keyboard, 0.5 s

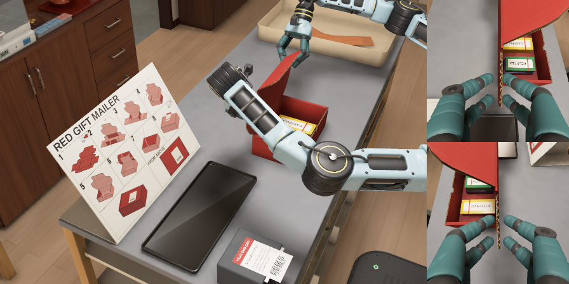R 235 739 1280, -28 79 -55, -88 2 48, 11, tips 19 -12 131, 19 16 131, -19 16 131, -19 -14 131. L 88 740 1014, 30 79 54, 88 -1 -48, 10, tips 19 13 131, 19 -14 131, -19 -14 131, -19 14 131. Base. Camera 1764, -1 64 77, 100 1 0

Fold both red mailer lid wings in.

R> d14 s12 i1 e25 x8 thumb 0 5 0 index 0 1 0 middle 0 1 0 ring 0 7 0 L> d19 s6 k1 q25 j1 x10 thumb 0 -1 0 index 0 7 0 middle 0 6 0 ring 0 -7 0
